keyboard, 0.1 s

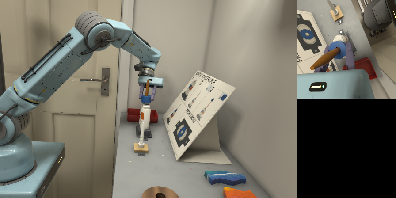R -7 214 824, -10 81 -58, -98 1 18, 38. Camera 1222, 2 26 97, 100 -9 0

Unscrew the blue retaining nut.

> s3 q11 x38
